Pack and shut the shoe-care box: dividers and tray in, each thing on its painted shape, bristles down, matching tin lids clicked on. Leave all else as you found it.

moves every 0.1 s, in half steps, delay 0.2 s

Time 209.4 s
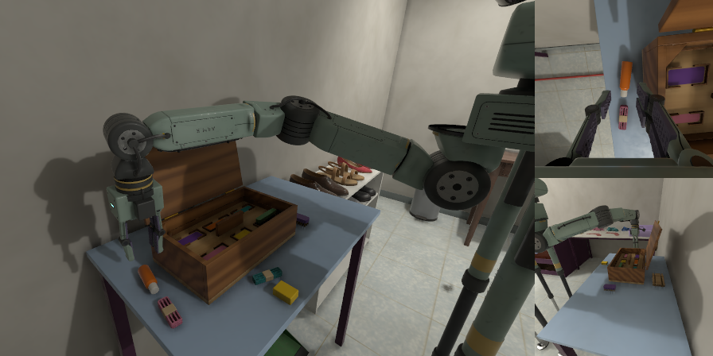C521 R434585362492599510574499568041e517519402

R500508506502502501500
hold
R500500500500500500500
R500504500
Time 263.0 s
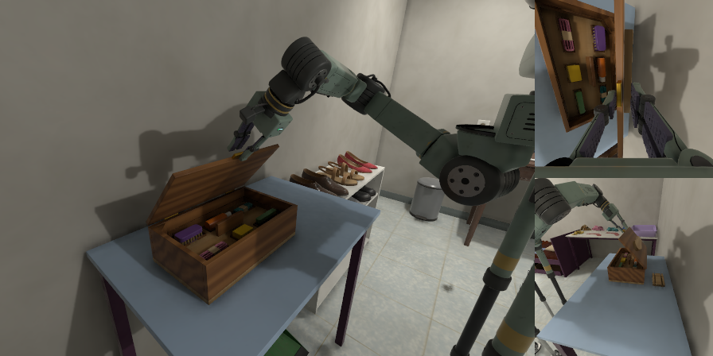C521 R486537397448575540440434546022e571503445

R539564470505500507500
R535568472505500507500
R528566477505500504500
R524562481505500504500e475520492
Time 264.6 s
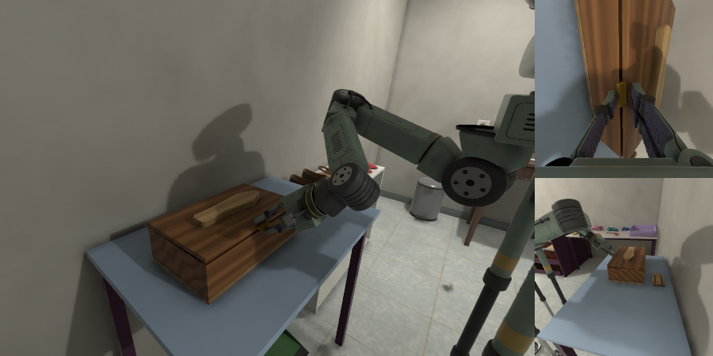C521 R503580384438562548451422538023e557514439

hold
hold
R512488492500500500529
R523474483500500500540
R531456476500500500540
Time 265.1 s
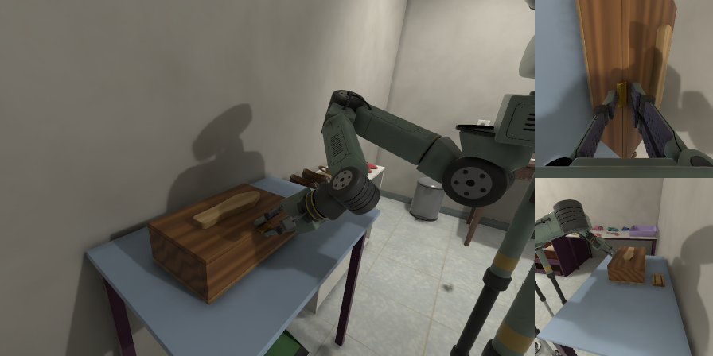C521 R503580384438562548451421538022e557514439

R532444475500500500540
R531434476500500500540
R525430480500500500540
R519442484501502498540
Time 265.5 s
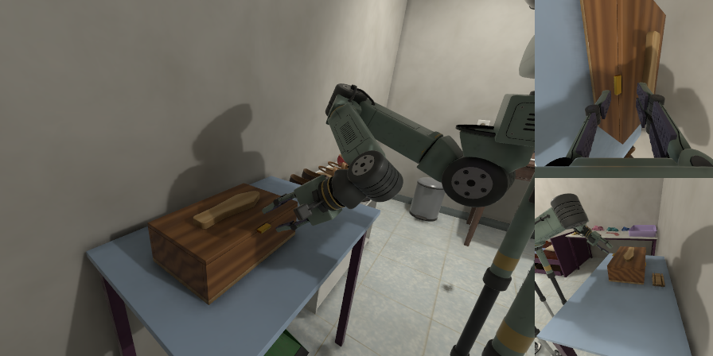C521 R510569379437562548451421538045e557510437

R513458490501502498540
R507478495500500500540
R501494498500500500534
R500500500
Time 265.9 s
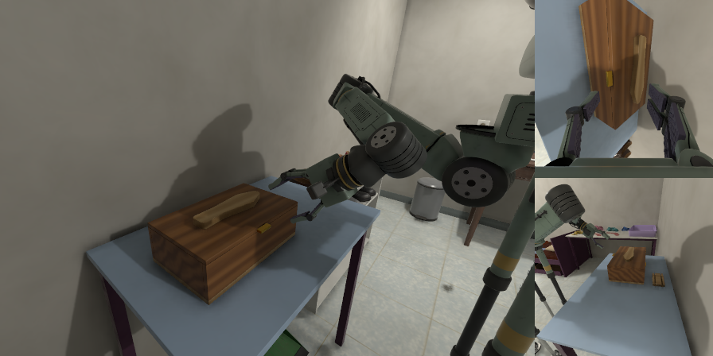C521 R513558376438562548451421538081e558504435

hold
hold
hold
hold
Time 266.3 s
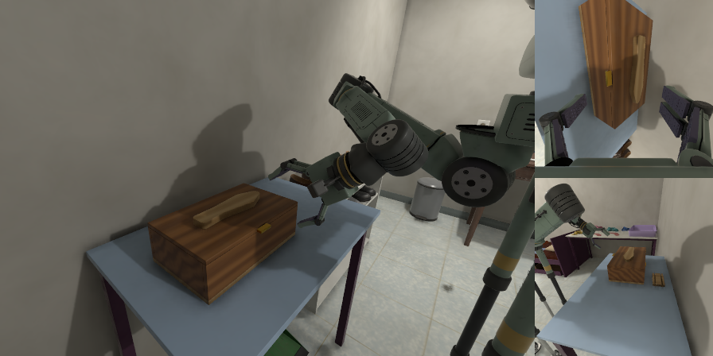C521 R513558376438562548451421538110e558504435

hold
hold
hold
hold
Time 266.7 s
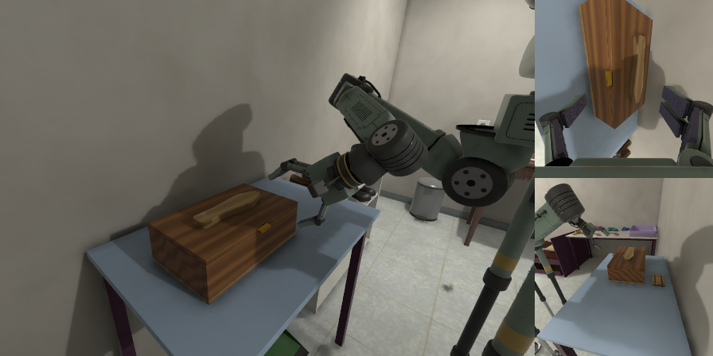C521 R513558376438562548451421538111e558504435

hold
hold
hold
hold
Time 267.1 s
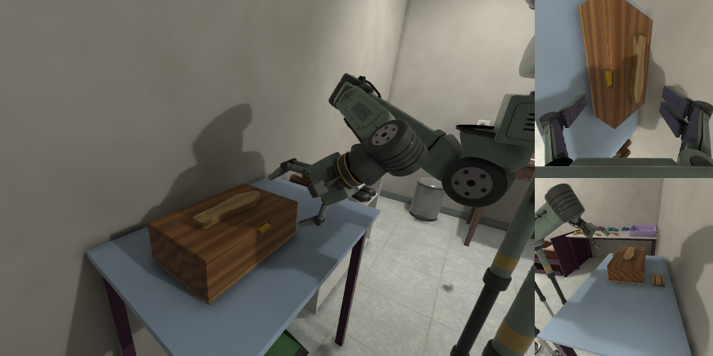C521 R513558376438562548451421538111e558504435

done
